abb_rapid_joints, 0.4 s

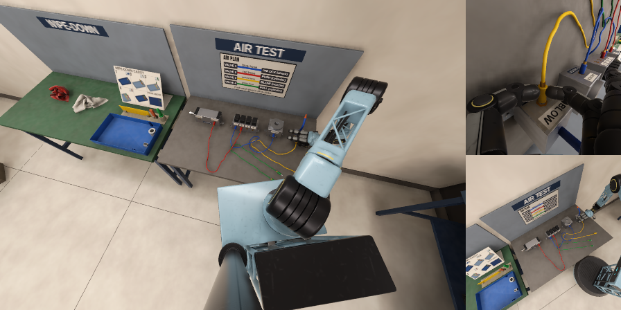R joints 44 80 -12 82 -114 -64 9, 578 -363 43, 35 64 -68, 23 64 73, 7, tips 0 -18 157, 30 108 170, 0 13 159, -30 105 172. Torso joints 813. Camera 3 195 1093, 45 -6 -89, -13 -99 0
MoveAbsJ [43.9,79.9,-11.5,82.5,-114.1,-64.2,9.1], vmax, fine, tool0;
g_MoveTo 7.2;
Set_thumb [0.0,-17.5,156.6];
Set_index [30.3,108.2,169.9];
Set_middle [0.0,13.0,159.1];
Set_ring [-30.3,105.2,172.1];
Set_torso [812.5];

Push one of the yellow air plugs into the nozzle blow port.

MoveAbsJ [44.1,80.0,-11.0,82.3,-112.8,-63.6,9.4], vmax, fine, tool0;
g_MoveTo 0.0;
Set_thumb [0.0,-4.3,149.3];
Set_index [30.3,103.2,172.9];
Set_middle [0.0,-9.3,145.4];
Set_ring [-30.3,107.7,170.4];
